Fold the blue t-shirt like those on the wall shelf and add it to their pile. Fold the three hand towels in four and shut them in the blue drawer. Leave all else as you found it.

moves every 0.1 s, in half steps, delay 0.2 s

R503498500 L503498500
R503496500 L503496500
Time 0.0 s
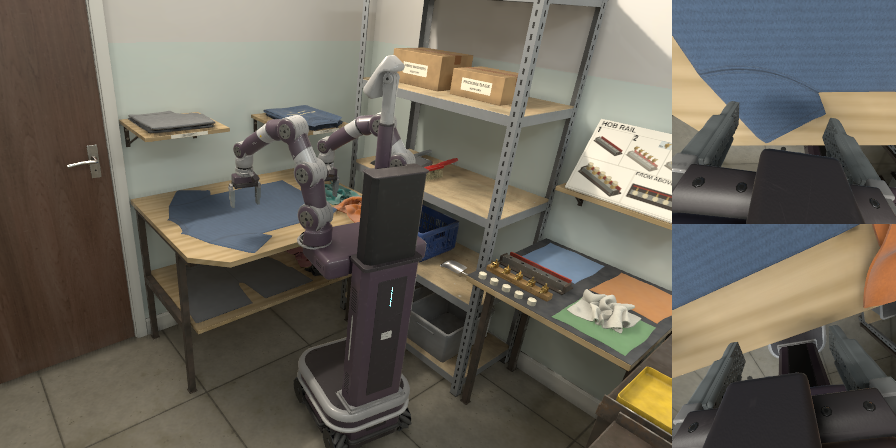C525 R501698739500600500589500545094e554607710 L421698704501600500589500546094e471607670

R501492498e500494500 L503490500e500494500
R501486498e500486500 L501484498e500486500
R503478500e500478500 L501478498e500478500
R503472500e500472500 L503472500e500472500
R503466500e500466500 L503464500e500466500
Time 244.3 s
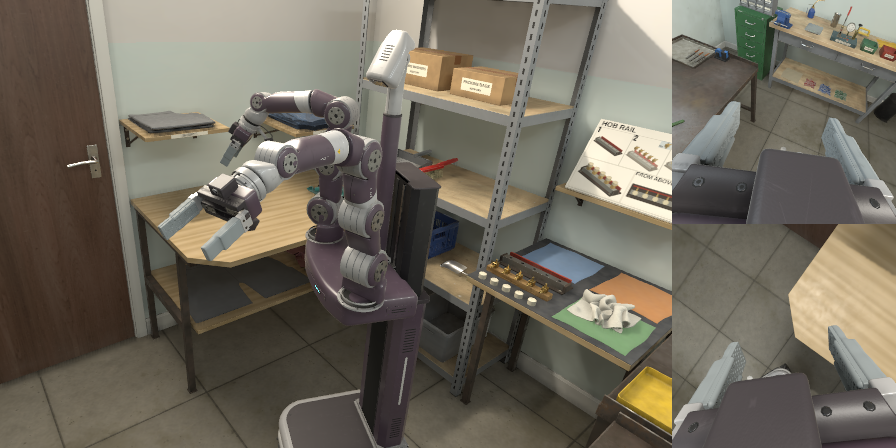C525 R418630646449586506511500599093e511578617 L448590417447537424418500557092e520580516

L528502495500494500500
L554506490503488500500
L582508482506482499500
L601510476507478497500
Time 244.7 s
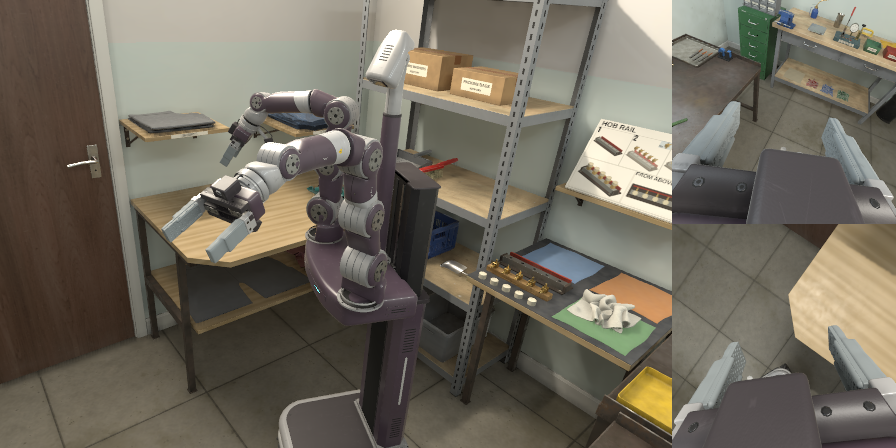C525 R418630646449586506511500599093e511578617 L453591416450538422416499554092e522579518

L609512475507476497500
L612512474507474497500
L612514474505474496500
L612514474505474496500
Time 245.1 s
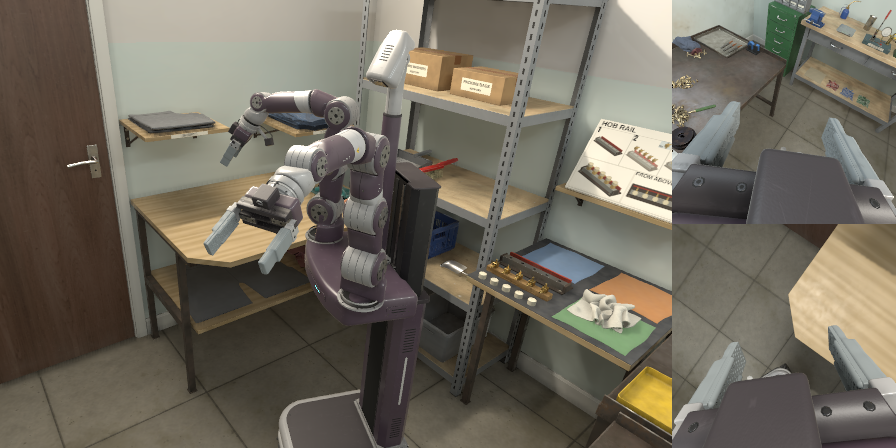C525 R418630646449586506511500599093e511578617 L475593411463542417408498540092e526578521

L613514475508474496500
L613514475508472496500
L612514477507472497500
L613514480505474496500
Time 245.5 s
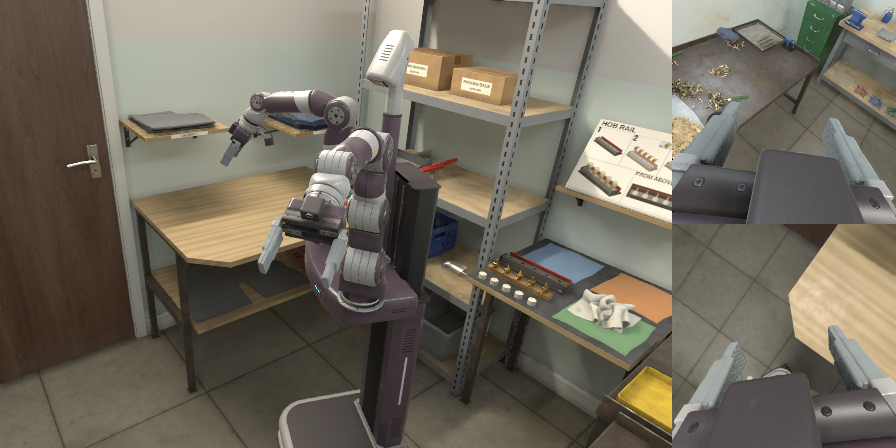C525 R418630646449586506511500599093e511578617 L498596406479547414403499523092e528578523

L614512488505474496500
L614512498507472497500
L612510511506470499500
L610508522506470499500
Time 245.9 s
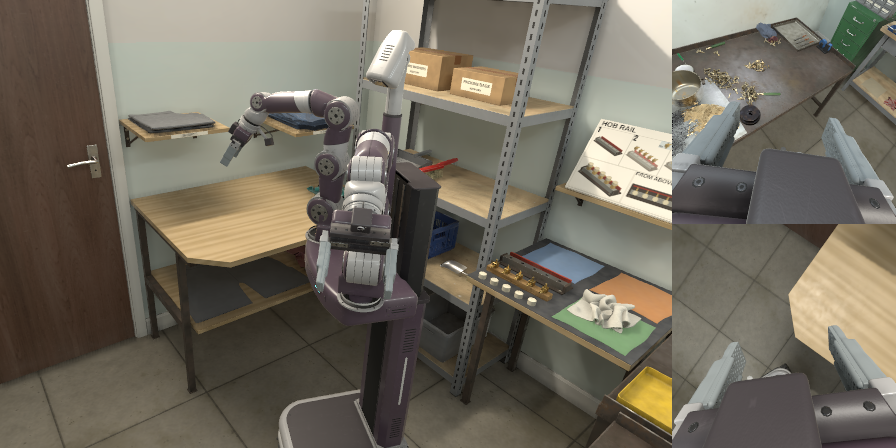C525 R418630646449586506511500599093e511578617 L521599404496550414400499505092e530578523

L611506527506470499500
L612508529504470501500
L611508530504470501500
L611508530506470499500
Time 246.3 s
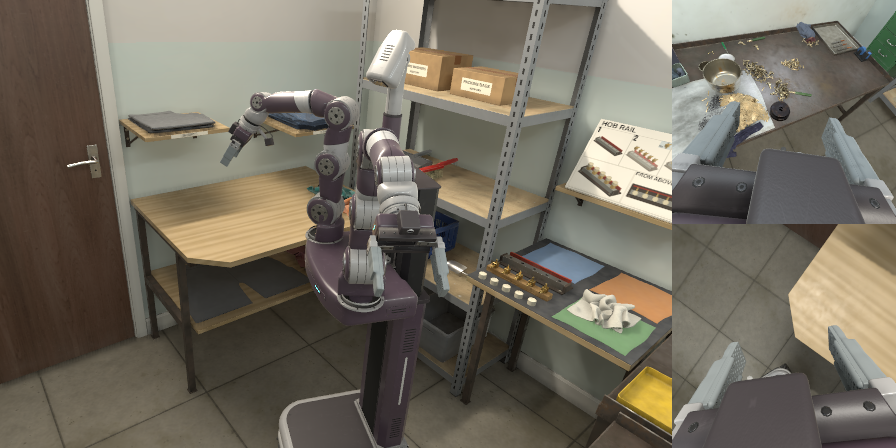C525 R418630646449586506511500599093e511578617 L544601409513553416401499484092e531578527

L610506532506470499500
L609506534506470499500
L607506540506468499500
L601506548504468501500
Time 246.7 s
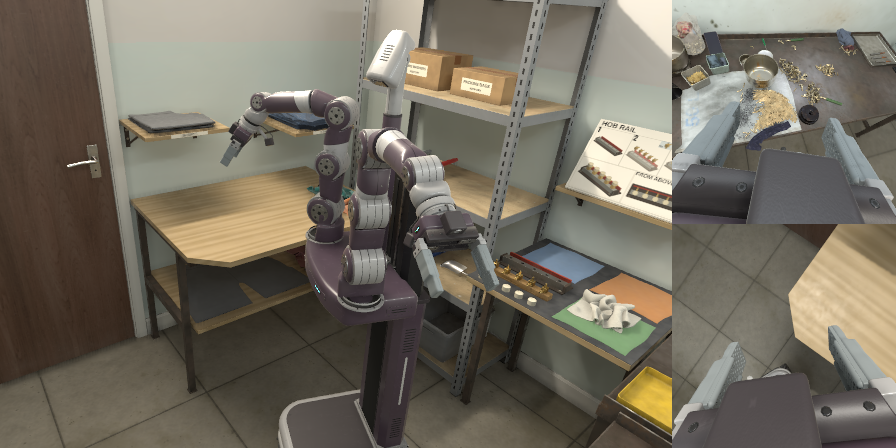C525 R418630646449586506511500599093e511578617 L567603416529556422406499465092e531578527

L597504560504468501500
L593502566503468500500
L591504572503466500500
L589504576503466502500
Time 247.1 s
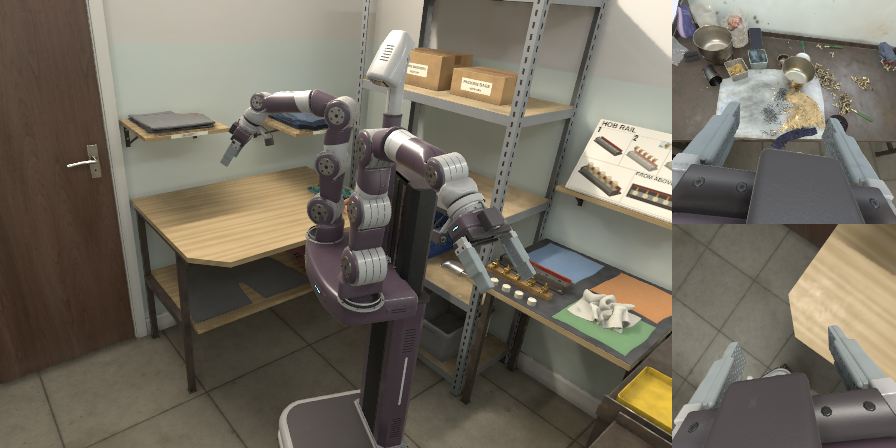C525 R418630646449586506511500599093e511578617 L587604428544558432416499445092e531578529

L587504577503466502500
L589504576504466501500
L587504574504466501500
L583504574504466501500
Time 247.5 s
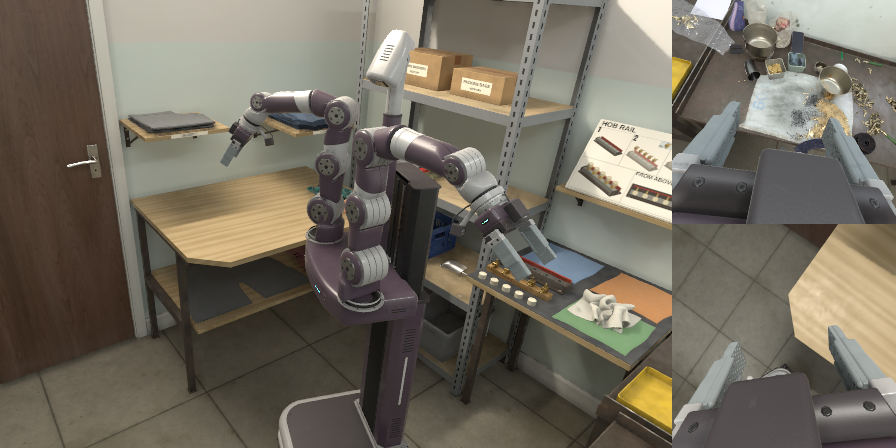C525 R418630646449586506511500599093e511578617 L606605444558560445431499427092e530578530

L567502560503472500500
L547500544503480500500
L524500522
hold
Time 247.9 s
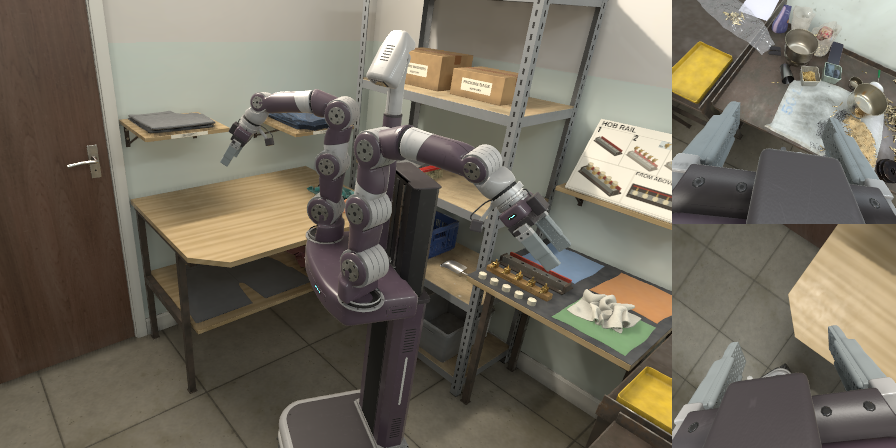C525 R418630646449586506511500599093e511578617 L620606456566562457446500416092e531578529

L499498502
hold
L497502500
L490518503502498504500
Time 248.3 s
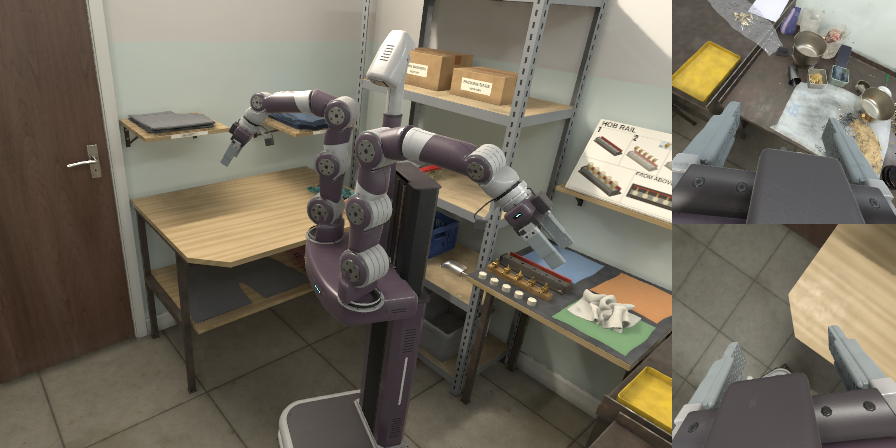C525 R418630646449586506511500599093e511578617 L621606457567562459447500415092e532578529

L480540508505498511500
L469562512508498516500
L461578516512498518500
L458586517512496521500
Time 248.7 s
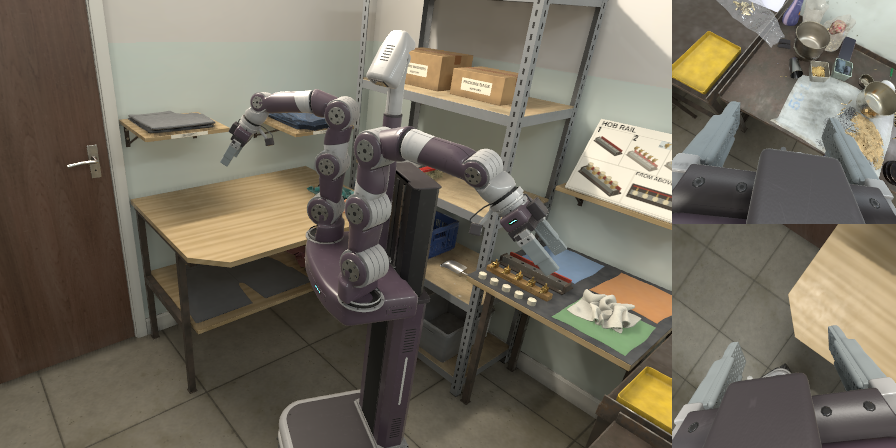C525 R418630646449586506511500599093e511578617 L617614459563567461448500414092e531578529

L457588519512496521500
L458586517512498521500
L457586519512498521500
L457586519512496521500
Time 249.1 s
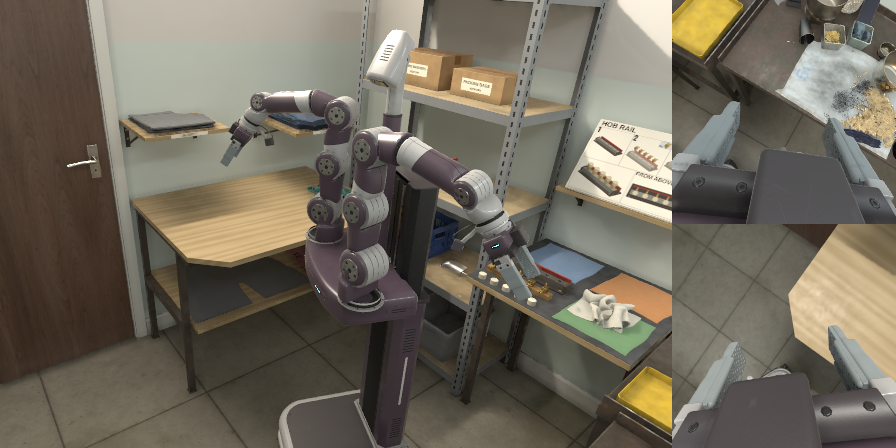C525 R418630646449586506511500599093e511578617 L608632462554578469450500413092e530578530

L458582517512496521500
L466566513510498517500
L476546510508500513500
L487522505
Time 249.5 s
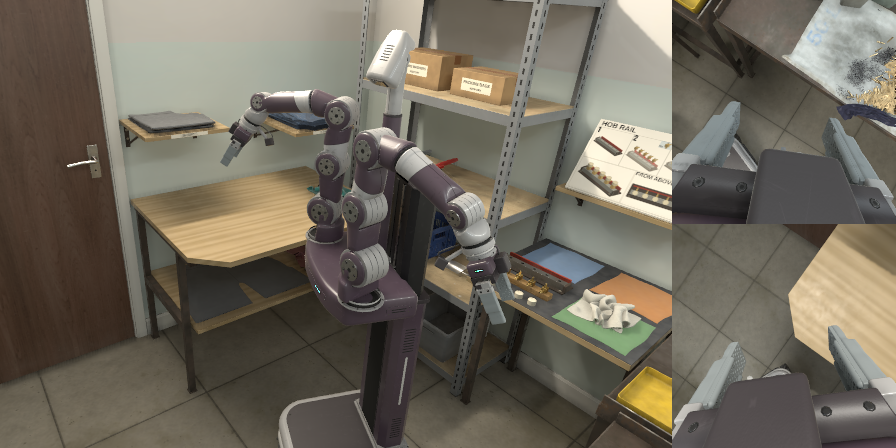C525 R418630646449586506511500599093e511578617 L600649466543587477452500412092e531578529

hold
L499500502
hold
L497498498
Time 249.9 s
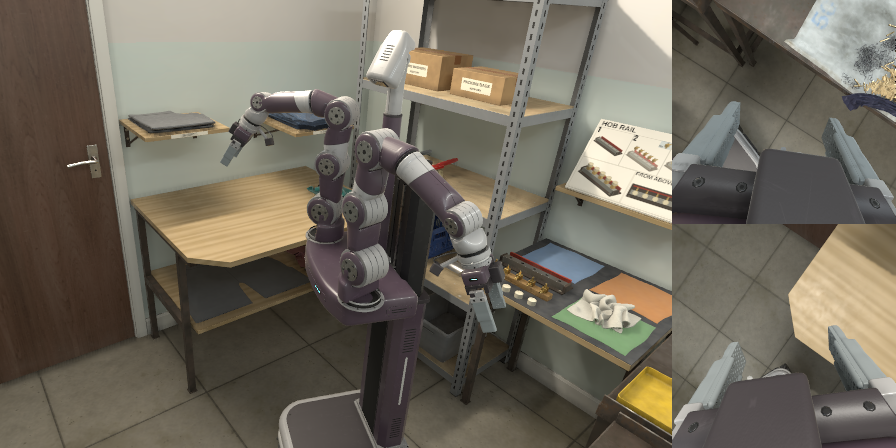C525 R418630646449586506511500599093e511578617 L599652466540589478452500412092e531578528

L484498488500508500500
L466498478500516500500
L446498466500526500500
L433498457500532500500
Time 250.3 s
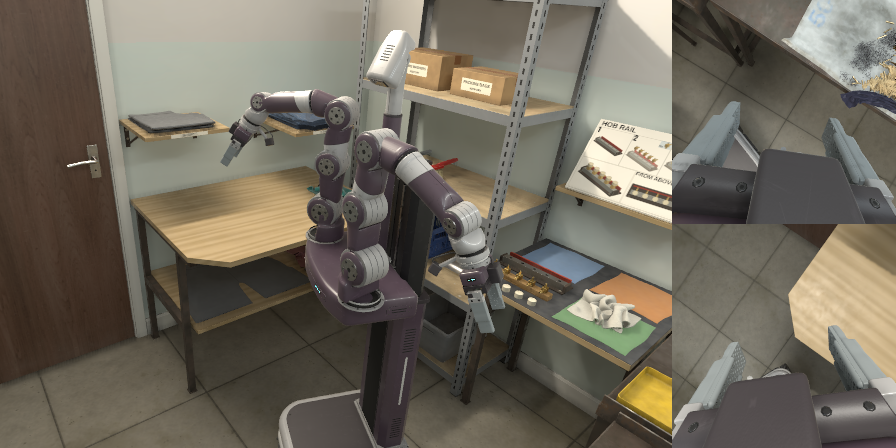C525 R418630646449586506511500599093e511578617 L595652464539589476448500415092e531578529

L426500452500536500500
L426500452499538502500
L426498452499538502500
L426498452497538500500
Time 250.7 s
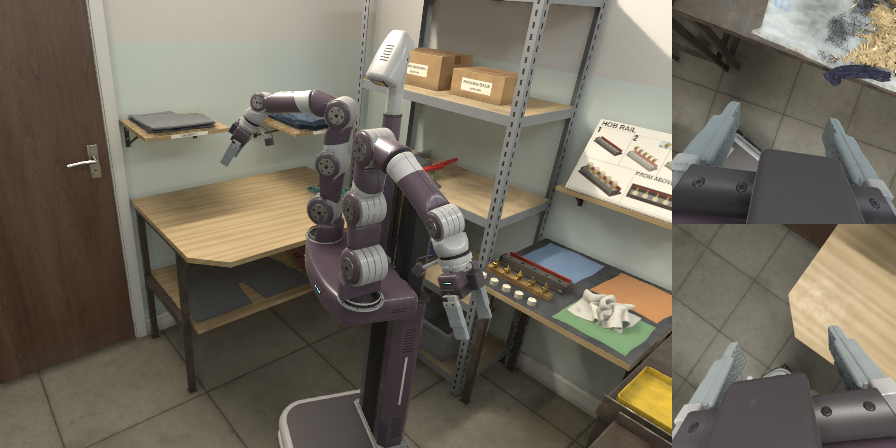C525 R418630646449586506511500599093e511578617 L581652454532589467428501430092e530578531

L426498452497538500500
L426498452499538502500
L424498451499538502500
L423498453499536502500
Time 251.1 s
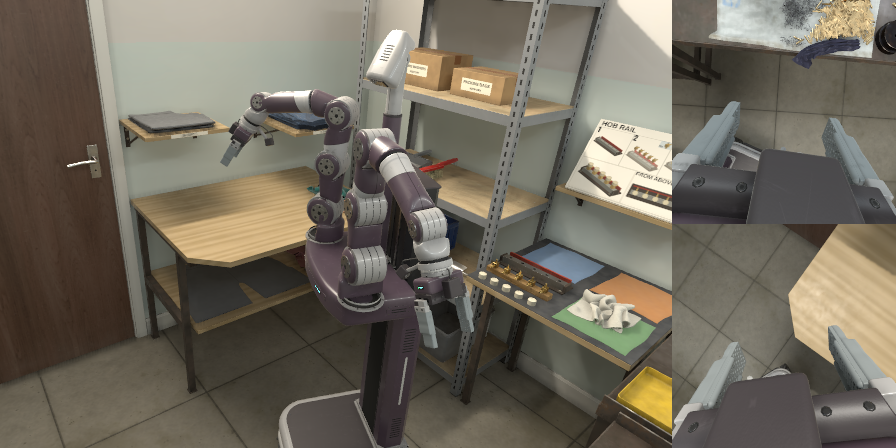C525 R418630646449586506511500599093e511578617 L566652444523589460413500451092e530578530

L423498453499536502500
L427498455499536502500
L441498465499530502500
L459498475499522502500
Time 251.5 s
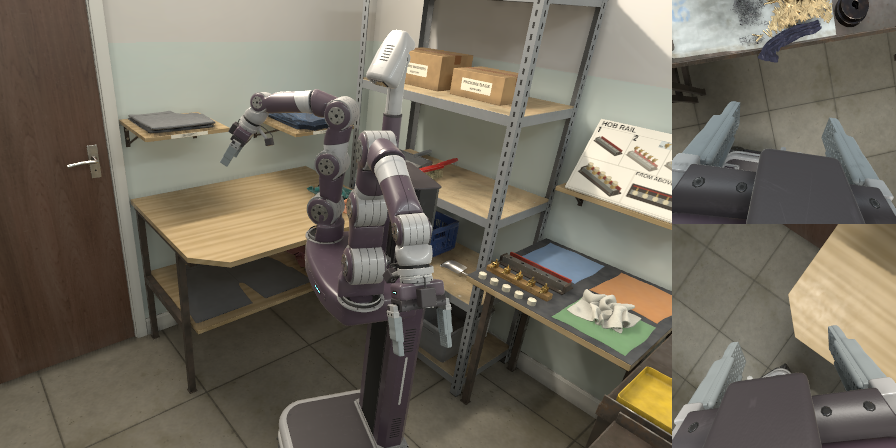C525 R418630646449586506511500599093e511578617 L551652434512589455403501475092e531579525

L478496487
L492496497497504500500
L499498502
hold
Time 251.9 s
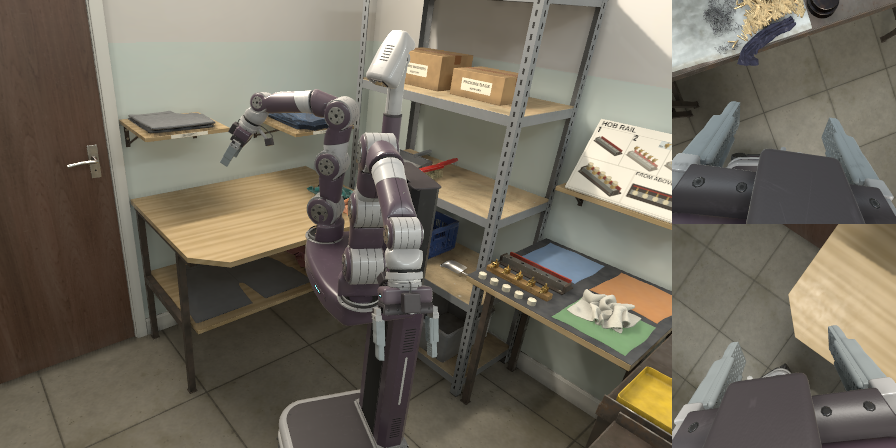C525 R418630646449586506511500599093e511578617 L545652431507588454401500485092e531579523

L502498501
L517498507500492500500
L536498518500482500500
L558496529500472500500
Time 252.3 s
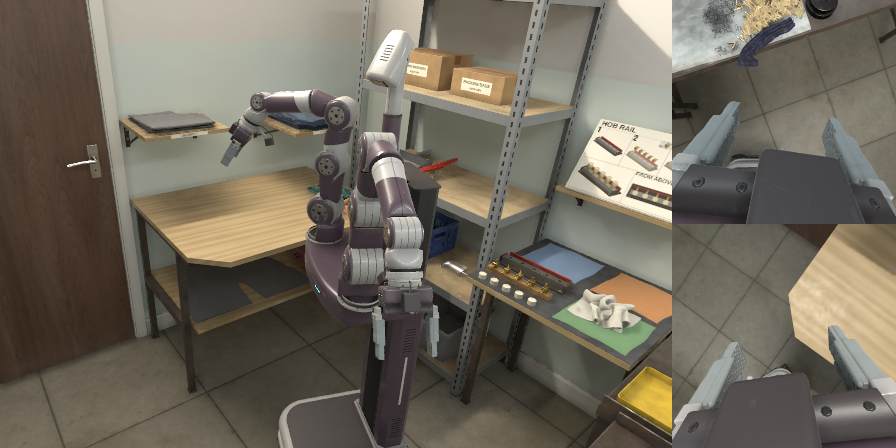C525 R418630646449586506511500599093e511578617 L547652432508588454401500483092e531579524

L572496537498466499500
L579496541498462499500
L580494543498460499500
L580496543500460497500
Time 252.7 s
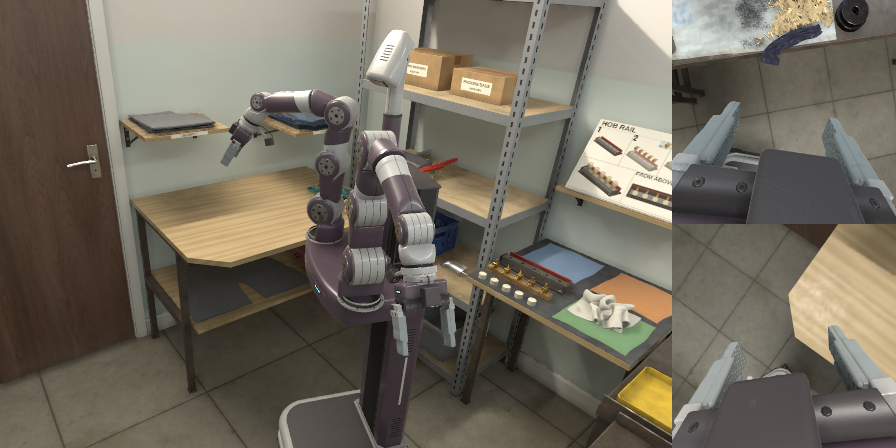C525 R418630646449586506511500599093e511578617 L560651439518588456408499461092e531579528

L580496543500460497500
L579496544500462497500
L577496543500462497500
L576496545501460498500
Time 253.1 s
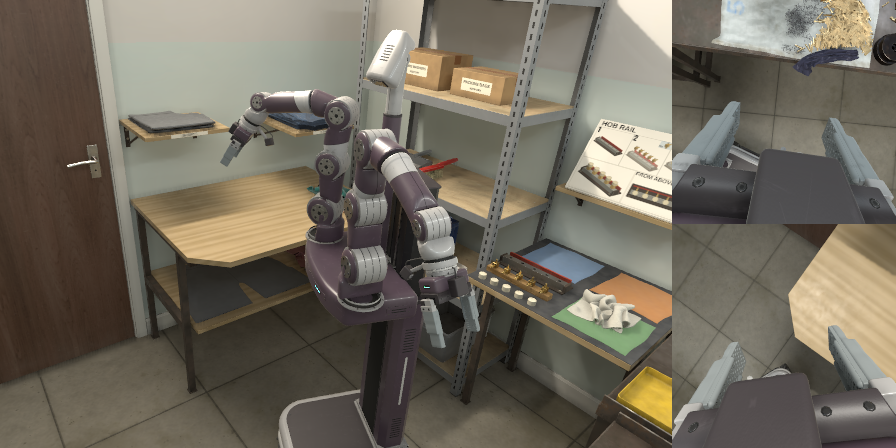C525 R418630646449586506511500599093e511578617 L577650448530587461422499438092e530579530

L572496547501460498500
L564496551500460497500
L556494555501460496500
L550494558501460496500
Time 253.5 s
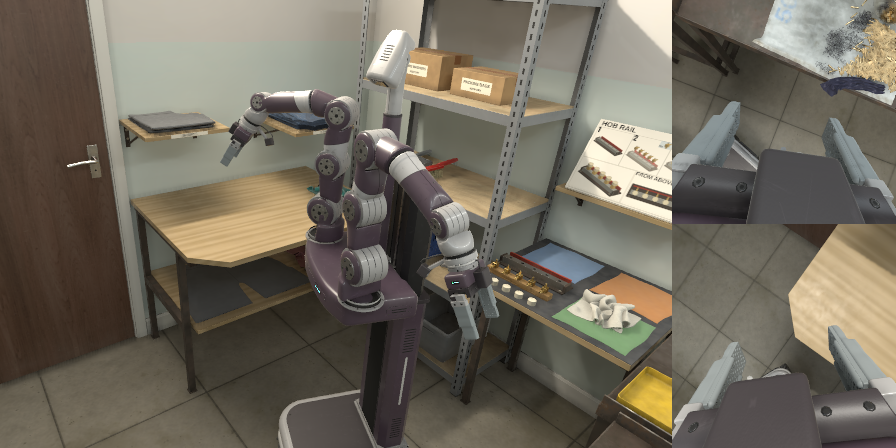C525 R418630646449586506511500599093e511578617 L591650457540587471442499418092e531579529

L544494559501460496500
L543494560501460496500
L542492562501462496500
L542492562501462496500
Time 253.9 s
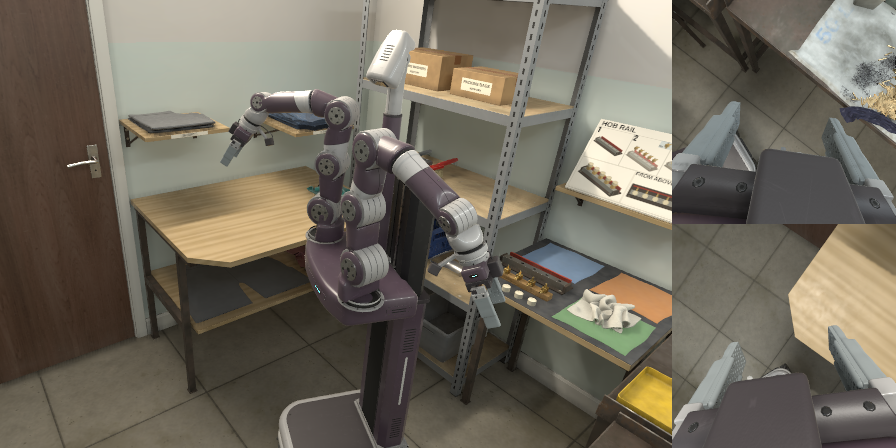C525 R418630646449586506511500599093e511578617 L601649470548586483467500406092e530579530

L542494562501460496500
L542494562501460496500
L540494558500462497500
L530494548501470498500
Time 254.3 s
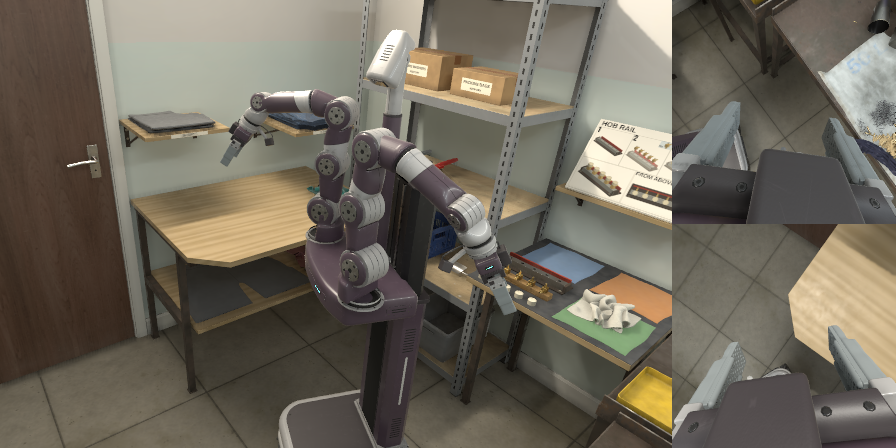C525 R418630646449586506511500599093e511578617 L610647483553585497494500400092e530579530

L520496534501478498500
L512498518
L504498505501496498500
hold
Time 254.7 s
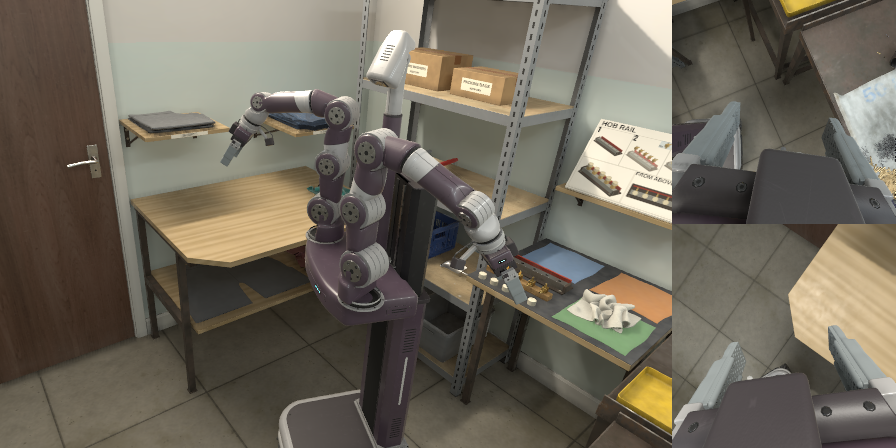C525 R418630646449586506511500599093e511578617 L615647490553584505510500401092e532579529

hold
L499500502
hold
R500502497 L489500495500504500500
R497508493501498498500 L476504483502512501500
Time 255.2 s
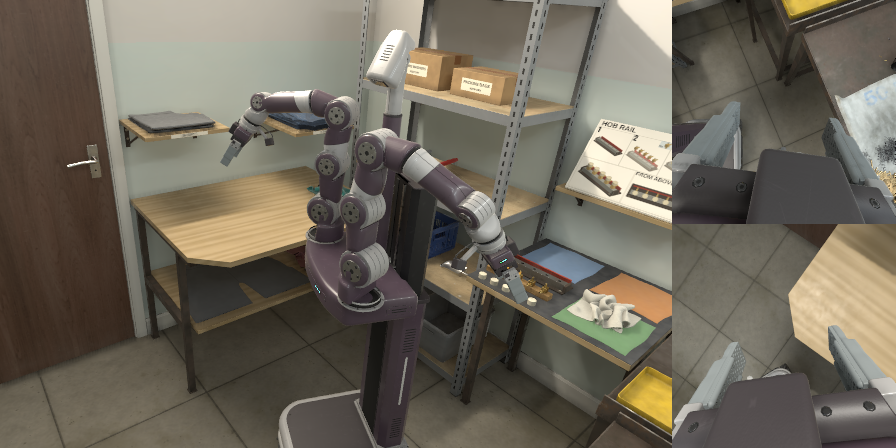C525 R418630646449586506511500599093e511578617 L615647490554584506510500401092e532579529

R495512487500496497500 L456508469500522503500
R495518479500496497500 L439510459502530504500
R496522478501494496500e502502501 L428512453502536504500e483492520
R496522478501494496500e498502503 L426514452503538507500
